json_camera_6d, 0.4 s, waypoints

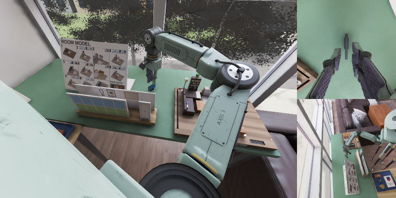R 22 -113 685, 0 67 74, -66 -56 51, 22. Base. Head 34 48. Camera 513, 0 -67 -74
{"arm": {"position": [0.022, -0.113, 0.685], "rotation": [-0.753, 0.489, -0.440, -0.657, -0.559, 0.505], "gripper": 0.022}, "base": [0.000, 0.000, 0.000], "head": [0.594, 0.838]}

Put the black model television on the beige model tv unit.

{"arm": {"position": [0.023, -0.087, 0.714], "rotation": [-0.755, 0.489, -0.436, -0.656, -0.563, 0.504], "gripper": 0.022}, "base": [0.000, 0.000, 0.000], "head": [0.591, 0.837]}
